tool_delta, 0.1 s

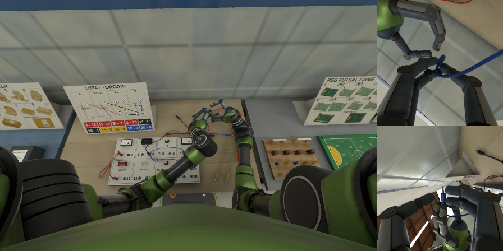R 109 645 448, -91 0 40, -20 86 -46, 18, tips 0 -18 129, 12 17 130, -12 17 131. L 77 626 416, 31 22 92, -84 53 16, 0, tips 0 8 143, 12 -13 147, -12 -1 142. Base. Head 0 62. Camera 825, 0 88 47, 100 0 0

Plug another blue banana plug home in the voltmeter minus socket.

R502500493500500500497t500502499i500499500m500498499 L510509468512530518500t500493497i500515494m500500500 B500500500
